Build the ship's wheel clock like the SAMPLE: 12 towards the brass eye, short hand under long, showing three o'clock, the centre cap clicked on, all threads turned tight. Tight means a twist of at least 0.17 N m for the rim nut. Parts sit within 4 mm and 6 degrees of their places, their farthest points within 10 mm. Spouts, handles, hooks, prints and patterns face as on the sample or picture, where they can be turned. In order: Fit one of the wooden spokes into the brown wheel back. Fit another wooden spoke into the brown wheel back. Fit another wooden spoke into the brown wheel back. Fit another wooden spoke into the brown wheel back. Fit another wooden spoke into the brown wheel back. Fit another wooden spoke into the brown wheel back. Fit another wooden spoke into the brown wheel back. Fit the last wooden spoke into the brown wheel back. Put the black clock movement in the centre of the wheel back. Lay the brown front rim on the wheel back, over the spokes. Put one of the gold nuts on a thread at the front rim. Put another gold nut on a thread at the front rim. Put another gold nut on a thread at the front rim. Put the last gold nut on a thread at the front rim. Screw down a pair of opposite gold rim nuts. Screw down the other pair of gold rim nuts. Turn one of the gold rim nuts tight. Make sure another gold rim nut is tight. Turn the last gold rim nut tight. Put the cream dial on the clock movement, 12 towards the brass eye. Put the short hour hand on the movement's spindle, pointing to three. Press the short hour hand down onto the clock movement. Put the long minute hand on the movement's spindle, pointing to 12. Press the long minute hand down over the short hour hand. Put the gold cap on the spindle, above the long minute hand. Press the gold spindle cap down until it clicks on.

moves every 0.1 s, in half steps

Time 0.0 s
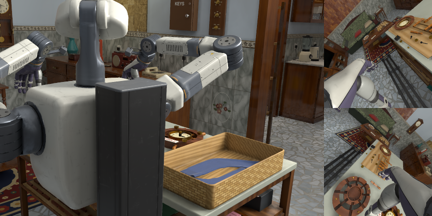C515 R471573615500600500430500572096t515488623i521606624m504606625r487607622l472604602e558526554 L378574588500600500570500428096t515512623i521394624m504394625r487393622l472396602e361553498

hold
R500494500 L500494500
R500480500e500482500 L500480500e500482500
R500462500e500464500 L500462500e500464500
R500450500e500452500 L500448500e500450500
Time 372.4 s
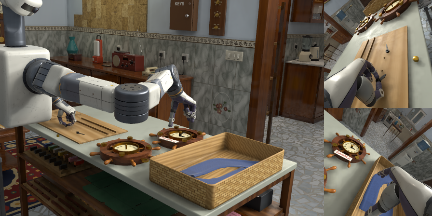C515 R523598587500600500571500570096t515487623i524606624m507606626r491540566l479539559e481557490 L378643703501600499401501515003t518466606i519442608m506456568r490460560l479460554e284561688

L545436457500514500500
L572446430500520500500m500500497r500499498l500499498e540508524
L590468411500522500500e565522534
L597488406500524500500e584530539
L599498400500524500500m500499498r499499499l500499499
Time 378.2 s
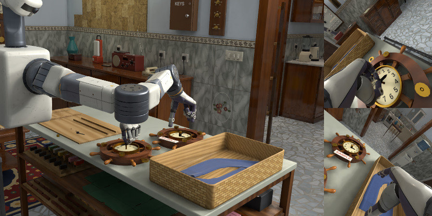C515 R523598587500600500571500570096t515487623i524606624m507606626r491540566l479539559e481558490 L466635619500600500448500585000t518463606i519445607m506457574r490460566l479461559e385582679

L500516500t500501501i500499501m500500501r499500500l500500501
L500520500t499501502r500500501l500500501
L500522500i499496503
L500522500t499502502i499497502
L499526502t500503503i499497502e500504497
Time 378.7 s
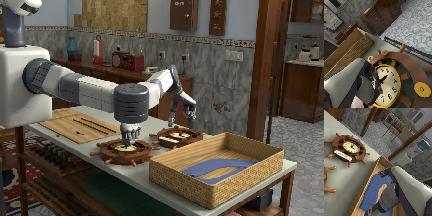C515 R522598587500600500571500570096t515487623i524606624m507606626r491540566l479539559e482558490 L467638618500600499447501585000t517460604i519445607m506457575r490460566l478461559e384584679

L499530502502500501500t500503504
L499536502t500505504i499498502
L500538500t500502503i500502500m500500499r500500499l500500499
L500538500t501499503i501505498m500500497r500500497l501500497
Lt501498504i501506498
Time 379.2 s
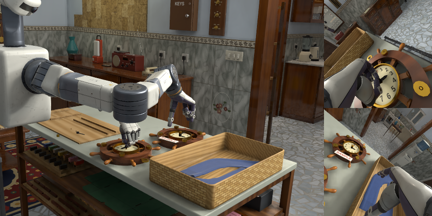C515 R522598587501600500571500570096t515487623i524606624m507606626r491540566l479539559e481557490 L466639619501600499447501585000t517459599i519445606m506457573r490460565l479461558e384584678

Lt500501506i500502499m500500497r500500497l501499497
Lm500500497
Lr500499498l500499499
L501532498i500502500
L501536498r500499500
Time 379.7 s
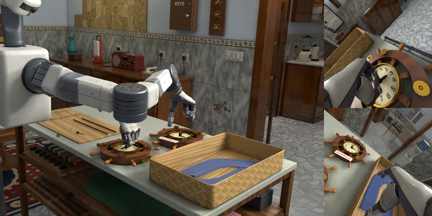C515 R522598587501600500571500570096t515487623i524606624m507606626r491540566l479539559e481557490 L466639619501600499447501585000t517459598i519445606m506457569r490459561l479460555e384584678

L501540498
L501542498
L501542498
L501542498
hold
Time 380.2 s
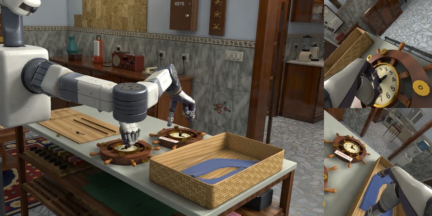C515 R522598587501600500571499570096t515487623i524606624m507606626r491540566l479539559e481557490 L466640619502600499447502585000t517459596i519445606m506457569r491459561l479460555e384584678

Lt501502509l500500501
hold
hold
L501544498
L501546498
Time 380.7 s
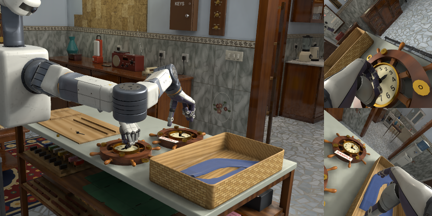C515 R522598587501600500571499570096t515487623i524606624m507606626r491540566l479539559e481557490 L466640619502600499447502585000t518459596i519444606m506457569r490459562l479460556e384584678

L500550497
L501552496
hold
hold
hold
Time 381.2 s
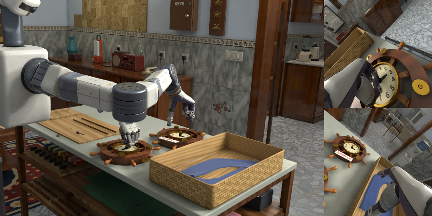C515 R522597587501600500571499570096t515487623i524606624m507606626r491540566l479539559e481557490 L466641619502600498447503585000t518459594i519444606m506457569r490459562l479460556e384585678

L501538496m500500501
L501528496r499501501
L501516496
L501508496t500501508
L501510496t500500501i500501499r501499499
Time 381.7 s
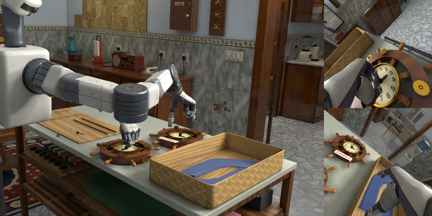C515 R522598587500600500571500570096t515487623i524606624m507606626r491540566l479539559e481558490 L466639619501600499447501585000t517459598i519444608m506457570r490459562l479460556e384584679

Lt500501498i500499499
Lt500502499i500497500
hold
Lt500502501
L500504497t500502501i500499499
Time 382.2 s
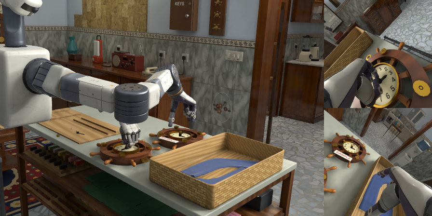C515 R523598587500600500571500570096t515487623i524606624m507606626r491540566l479539559e481557490 L466640619500600500447500585000t517461594i519442607m506457570r491458561l479460556e384584678

L501502498t500502501i500499500
L500496500t500503502i500498500
L500488500
L500476500t500502502i499497500r500500501
L500458500t500502505i499497500m500500502r499500502l500500501
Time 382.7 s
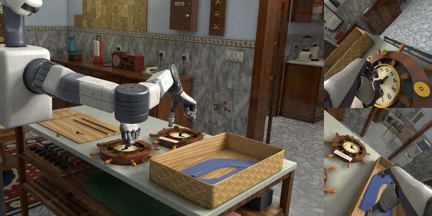C515 R523598587500600500571500570096t515487623i524606624m507606626r491540566l479539559e481557490 L466637618500600500447500585002t517465597i518439607m506457570r491458562l479460556e385583679

L500446500t500503507m500500503r499501503l500501502
L500450500t500503506r500501503l500501503e504470511
L500464500t500503505i500499501m500500502r500500502l500500501
Lr500500501l500500501
L500494500t500502502
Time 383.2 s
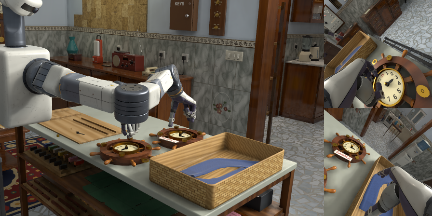C515 R523598587500600500571500570096t515487623i524606624m507606626r491540566l479539559e481558490 L466628618500600500447500585008t517469606i518436608m506457574r490459565l478461559e385578681

Lr500501501
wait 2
L499510502500492500500
L499518502500482500500
L497524503500478500500
L499522502500478500500
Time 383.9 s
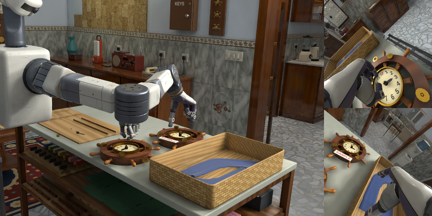C515 R523598587500600500571500570096t515487623i524606624m507606626r491540566l479539559e481558490 L466631619500600500440500580009t517470606i518436608m506457574r490460566l478461559e384579681

L497514500500486500500
L500506500
L500502500
hold
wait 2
L500502500
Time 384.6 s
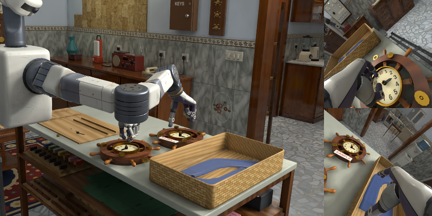C515 R523598587500600500571500570096t515487623i524606624m507606626r491540566l479539559e481558490 L466632619500600500435500576009t517470606i518436608m506457574r490460566l478461559e383579682

L501510498
L501518498t500495500i500505500
L501516498
L501508498500500497500i500505500
Li500504499
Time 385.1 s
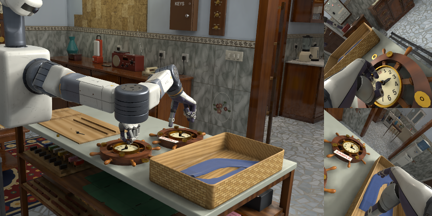C515 R523598587500600500571500570096t515487623i524606624m507606626r491540566l479539559e481558490 L466635618501600500435501576001t517465606i518441608m506457574r490460566l478461559e383581681

hold
Lt500499500i500502500
Li500500501
Lt501498499i501504499r500500499
Lt500499500i500501499r500499500
L500506500t500498499i500504498m500500499r500500499l501500499
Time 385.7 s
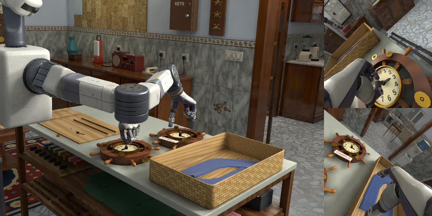C515 R523598587500600500571500570096t515487623i524606624m507606626r491540566l479539559e481558490 L466635618501600500435501576000t518463606i519445607m506457574r490460566l478461559e383581681

L500512500t500499501i500499501m500500501r500500501l501500500
L500518500
L500516500
L500516500
L500516500
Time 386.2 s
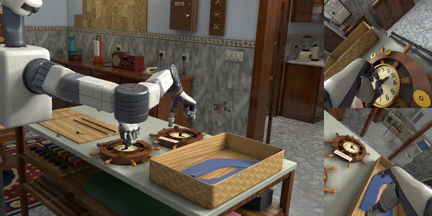C515 R523598587500600500571500570096t515487623i524606624m507606626r491540566l479539559e481558490 L466639619501600500435501576000t518462606i519444608m506457575r490460567l479461559e382583681

L501522498r500500499
L501518498
L501518498i499499500
L500520500i499499500
hold
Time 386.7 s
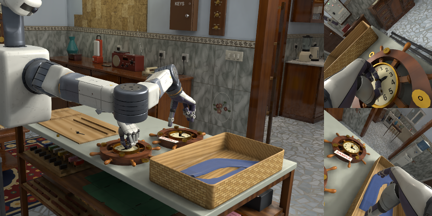C515 R522598587500600500571500570096t515487623i524606624m507606626r491540566l479539559e481557490 L466641619502600499435502576000t517463605i519444607m507457575r490460566l479461559e382585680

L500518500t500499500i500501500m500500499
Lt501497499i501504499m500500498r500500498l500500499
Lt501493498i501506498m500500497r500500497l500500497
Lt501491497i501507498m500500497r500500497
L500512500m500500497r500500497l501500497
L500504500m500500497r500500497e504492501
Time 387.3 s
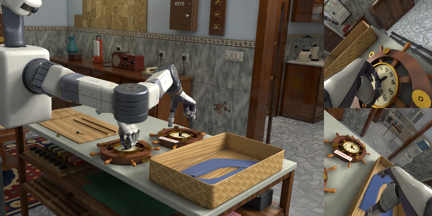C515 R522598587500600500571500570096t515487623i524606624m507606626r491540566l479539559e481558490 L466641618502600499435501576000t517463605i519446606m507457570r490460562l479461556e382585680

L500500500t501496499i501503499m500500499r500500499l500500499
L500500500t500500499i500500499m500500502r500500502l500500501
Lt500503500i500498499m500500502r500500502
Lt500504500i500497500
Li500497500
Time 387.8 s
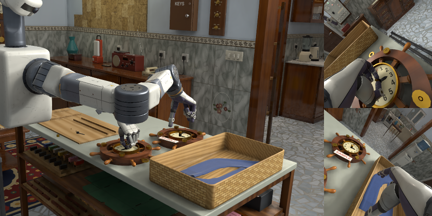C515 R523598587500600500571500570096t515487623i524606624m507606626r491540566l479539559e481558490 L466641618501600500435501576001t517466605i519443606m507457571r491460563l479461556e382584680

hold
L500498500i499497500m500500501r500500501l500500501
L500494500
L500484500t500502501i499496501m500500501r500500501l500500501
L500470500m500500501r500500502l500500502
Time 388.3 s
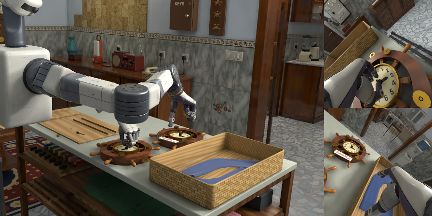C515 R523598587500600500571500570096t515487623i524606624m507606626r491540566l479539559e481558490 L466639618501600500435501576006t517468606i518439606m507457572r491460564l479461558e383583681

L487454513500488500500t500505501i499494501m500500502
L465442534500468500500
L438448561500446500500
L416470579499434502500
L403490591499426502500t500501500
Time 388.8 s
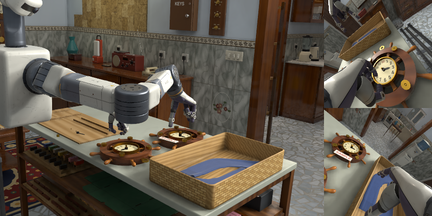C515 R523598587500600500571500570096t515487623i524606624m507606626r491540566l479539559e481558490 L453628631501600500412501547012t518472606i517434607m507457574r491460565l479461559e369577691

L402500593499424502500
L399502593499422502500
L400502592499422502500e380510524
L402502593500422503500e389504516
L402502593500422503500e396500508
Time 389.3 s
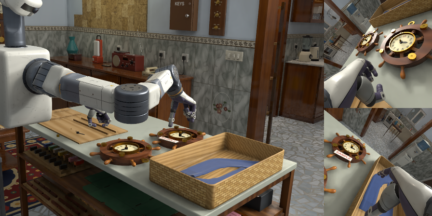C515 R523598587500600500571500570096t515487623i524606624m507606626r491540566l479539559e481558490 L428628654501600500402501481013t518473606i517434607m507457574r491460565l479461559e338580699

L402502593500424503500e398496502
L401504595500424503500e402490498
L401506595500422503500e410486494
L402510593500422503500e414486492
L416526579502428501500e438496488
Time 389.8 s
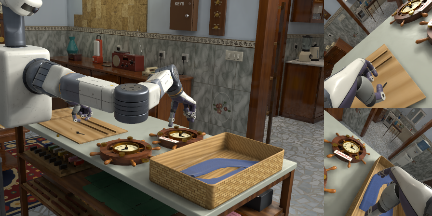C515 R523598587500600500571500570096t515487623i524606624m507606626r491540566l479539559e481558490 L402629676501600500434501425013t518473606i517434607m507457574r491460565l479461559e314577698

L441554558500438503500e472516487
L466566532500454503500e498528490
L486554514500474503500
L497530503
L501512498500498500500
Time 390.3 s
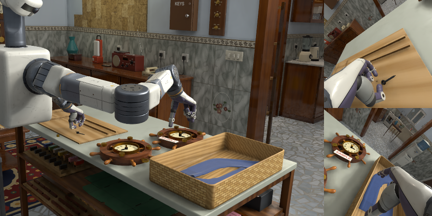C515 R523598587500600500571500570096t515487623i524606624m507606626r491540566l479539559e481558490 L396640682500600500457500410013t518473606i517434607m507457574r491460566l479461559e310581695

hold
hold
hold
L502516501499504502500
L503530503499506502500t500495500i500504500
L500538503
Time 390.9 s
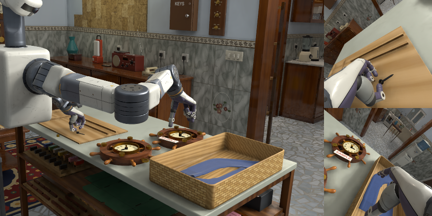C515 R523598587500600500571500570096t515487623i524606624m507606626r491540566l479539559e481558490 L397643682500600500455500411012t517472606i517434607m507457574r491460565l479461559e310583695

L500534500i500504500
L500522500t500498500i501504500
Li501504500
L500500500t500498500i500504501
Lt500497500i500502501
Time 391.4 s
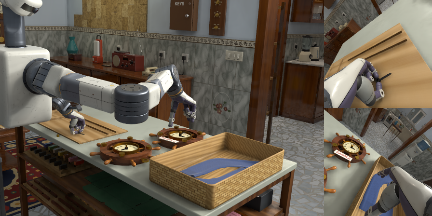C515 R523598587500600500571500570096t515487623i524606624m507606626r491540566l479539559e481558490 L397648682500600500455500411004t517467607i518441608m507457574r491460566l479461559e310584694

Lt500500499i500501499
Lt501498498i501503498m500500497r499499498l500500498
Lt501497498r500500497
L500496500t500496498i500504498m500500497r500500497l501500497
L500486500t500496499m500500497r500500497
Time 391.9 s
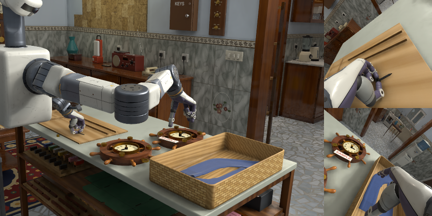C515 R523598587500600500571500570096t515487623i524606624m507606626r491540566l479539559e481558490 L396647682500600500455499411003t518466606i518441607m507457571r490460562l479461556e310584694

L503468500500502500500i501504499m500500497r500500497l501499498
L505450497500504500500m500500497r500500497l500500498
L523438478500508500500i501504499m500500497r500500497l500500498e527486511
L551436449500512500500t500495498i500505498m500500497l500500498e571502514
L580452423500514500500
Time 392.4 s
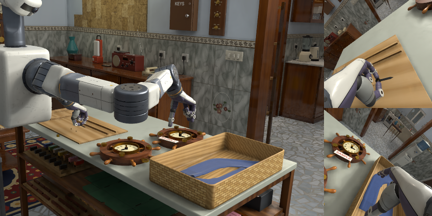C515 R522598587500600500571500570096t515487623i524606624m507606626r491540566l479539559e481558490 L403634676500600500449500414002t517466606i518442608m507457566r491460558l479460553e316582697

L596474410500516500500t501495498m500500497r500499498l500499498
L599490405500516500500e642544481
L601496404500516500500e642536471
L599498403500514500500m500499499r499499499l500499499e639528461
L599498405500514500500e631522452
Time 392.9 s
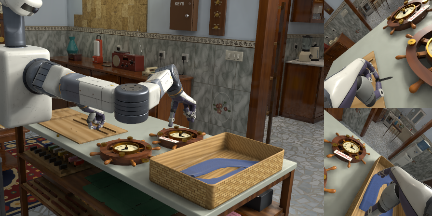C515 R523598587500600500571500570096t515487623i524606624m507606626r491540566l479539559e482558490 L426632655500600500439500421002t517466606i518442608m507456563r490459557l478459551e350591692

L599500405500516500500e622516444
L599498405501516498500m500499500r500498500e614510438
L599498405500516497500e606504432
L601498404500516497500e603498426
L593498410498514499500
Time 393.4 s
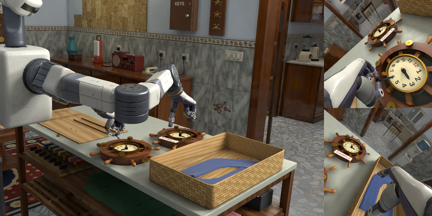C515 R523598587500600500571500570096t515487623i524606624m507606626r491540566l479539559e482558490 L454632629500600500428500430003t517466606i518442608m507455563r490457556l478458551e379593677

L582498420500514500500
L561502441500510500500
L534510468
L510514490500502497500
hold
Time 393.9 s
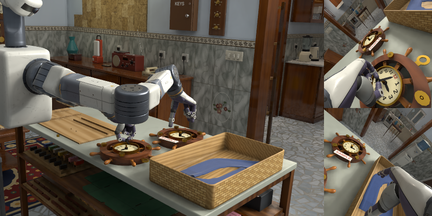C515 R523598587500600500571500570096t515487623i524606624m507606626r491540566l479539559e482558490 L465633619500600500424500435003t517466606i518442608m507455563r490457556l478458551e391593665

hold
hold
hold
L501502498500492500500e510484500
L503504500500484500500e519476495
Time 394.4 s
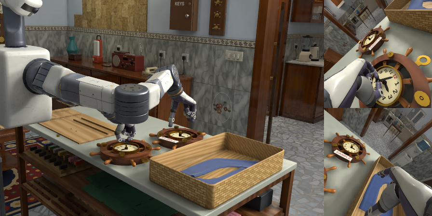C515 R523598587500600500571500570096t515487623i524606624m507606626r491540566l479539559e481558490 L465634619500600500426501433003t517466606i518442608m507455563r490457556l478458551e391593665

L503504500500478500500
L501506498499478502500
L501504498500480500500
L501504498500480500500
L500508500500480500500
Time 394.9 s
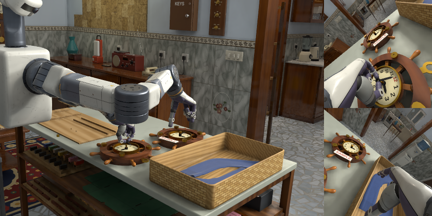C515 R523598587500600500571500570096t515487623i524606624m507606626r491540566l479539559e481558490 L465635619500600500440500420003t517466606i518442608m507455563r490457556l478458551e394592662

L500510500500482500500e507504485
L500510500500488500500
L500510500
L500510500
L500508500
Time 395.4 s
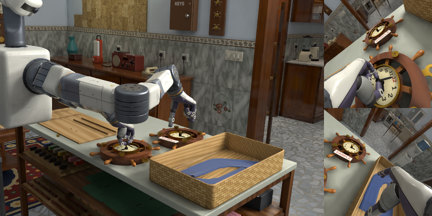C515 R523598587500600500571500570096t515487623i524606624m507606626r491540566l479539559e481558490 L465637619500600500446500416003t517466606i518442608m507455563r490457556l478458551e395593659

hold
L500504500
hold
hold
hold
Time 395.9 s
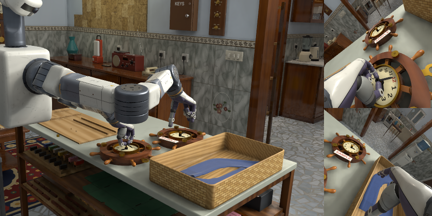C515 R523598587500600500571500570096t515487623i524606624m507606626r491540566l479539559e481558490 L465637619500600500445500416003t517466606i518442608m507455563r490457556l478458551e395594659

Lt501498500i501503499
Lt499500500i500501500
Lt500502500i500498500
Lt500504501i499496500
Lt500504501i499496500
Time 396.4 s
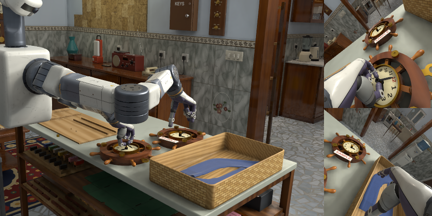C515 R523598587500600500571500570096t515487623i524606624m507606626r491540566l479539559e481558490 L465638619500600500445500416007t517469606i518439608m507455563r490457556l478458551e395594659

Lt500502500i499496500m500500501
Lm500501505r500502504l500501501
Li500499500m500502507r500501504l501502505
L500494500m500502508r500503504l500502504
L500484500m499500506r500501505l501502504e508484506
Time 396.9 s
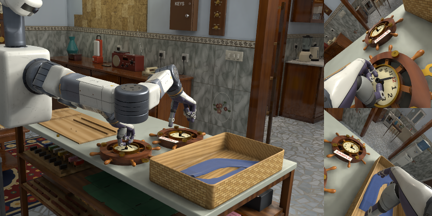C515 R523598587500600500571500570096t515487623i524606624m507606626r491540566l479539559e481558490 L465637619500600500445500416009t517470606i518436608m507457571r490460561l478461555e395594659

L500482500t500495500i500505500m499500504r500501506l500501505e508478509
L500488500
L500496500i501505500m500500501
Li500504500
Lt500499500i500503500
Lt500502500i500501500
